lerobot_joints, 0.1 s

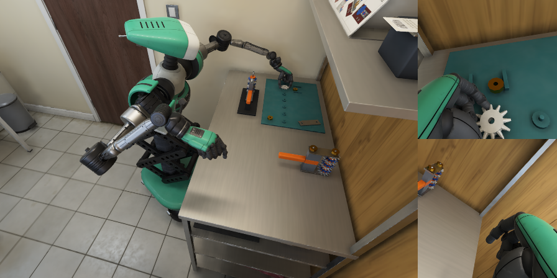R joints 141 113 -89 132 -95 75 -160, 414 -405 253, 31 1 -95, 95 0 31, 39, tips 15 10 125, 16 84 126, 7 44 74, -10 40 66, -21 39 59. L joints -59 114 48 62 137 -33 -1, 648 499 24, 14 -42 -90, -95 -32 0, 28, tips 15 -15 124, 15 -73 125, 6 -43 69, -10 -40 61, -21 -39 55. Torso joints 169. Base. Camera 542 -860 815, -21 67 -71, 96 30 -1
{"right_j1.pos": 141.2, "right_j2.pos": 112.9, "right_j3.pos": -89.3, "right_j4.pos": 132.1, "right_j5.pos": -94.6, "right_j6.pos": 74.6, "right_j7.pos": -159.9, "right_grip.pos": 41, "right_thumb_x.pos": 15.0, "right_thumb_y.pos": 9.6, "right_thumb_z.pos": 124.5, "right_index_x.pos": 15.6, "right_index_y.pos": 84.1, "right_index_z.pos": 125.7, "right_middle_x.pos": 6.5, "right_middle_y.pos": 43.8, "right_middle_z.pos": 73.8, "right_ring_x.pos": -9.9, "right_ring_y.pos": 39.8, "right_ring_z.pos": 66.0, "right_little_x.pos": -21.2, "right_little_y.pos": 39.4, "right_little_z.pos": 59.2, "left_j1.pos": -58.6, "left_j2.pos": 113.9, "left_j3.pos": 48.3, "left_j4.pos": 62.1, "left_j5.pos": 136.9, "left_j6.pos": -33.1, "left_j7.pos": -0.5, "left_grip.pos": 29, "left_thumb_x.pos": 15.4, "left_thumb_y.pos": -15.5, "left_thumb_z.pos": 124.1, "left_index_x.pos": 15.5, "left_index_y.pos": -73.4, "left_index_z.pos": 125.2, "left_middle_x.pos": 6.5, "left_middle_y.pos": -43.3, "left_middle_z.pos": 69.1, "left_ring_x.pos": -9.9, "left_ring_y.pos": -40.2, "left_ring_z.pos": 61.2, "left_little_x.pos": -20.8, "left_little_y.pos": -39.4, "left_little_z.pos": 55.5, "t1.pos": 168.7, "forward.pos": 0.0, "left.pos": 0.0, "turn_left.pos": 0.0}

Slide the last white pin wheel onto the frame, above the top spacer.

{"right_j1.pos": 141.2, "right_j2.pos": 112.9, "right_j3.pos": -89.3, "right_j4.pos": 132.1, "right_j5.pos": -94.6, "right_j6.pos": 74.6, "right_j7.pos": -159.9, "right_grip.pos": 41, "right_thumb_x.pos": 15.0, "right_thumb_y.pos": 9.7, "right_thumb_z.pos": 124.6, "right_index_x.pos": 15.6, "right_index_y.pos": 84.3, "right_index_z.pos": 125.7, "right_middle_x.pos": 6.5, "right_middle_y.pos": 43.8, "right_middle_z.pos": 73.9, "right_ring_x.pos": -9.9, "right_ring_y.pos": 39.9, "right_ring_z.pos": 65.6, "right_little_x.pos": -21.0, "right_little_y.pos": 39.3, "right_little_z.pos": 59.2, "left_j1.pos": -58.0, "left_j2.pos": 113.7, "left_j3.pos": 48.0, "left_j4.pos": 62.4, "left_j5.pos": 136.5, "left_j6.pos": -33.4, "left_j7.pos": -0.1, "left_grip.pos": 13, "left_thumb_x.pos": 15.4, "left_thumb_y.pos": -23.1, "left_thumb_z.pos": 123.2, "left_index_x.pos": 15.5, "left_index_y.pos": -65.4, "left_index_z.pos": 124.2, "left_middle_x.pos": 6.5, "left_middle_y.pos": -43.3, "left_middle_z.pos": 67.1, "left_ring_x.pos": -10.0, "left_ring_y.pos": -40.2, "left_ring_z.pos": 59.4, "left_little_x.pos": -20.6, "left_little_y.pos": -39.8, "left_little_z.pos": 54.1, "t1.pos": 168.7, "forward.pos": 0.0, "left.pos": 0.0, "turn_left.pos": 0.0}
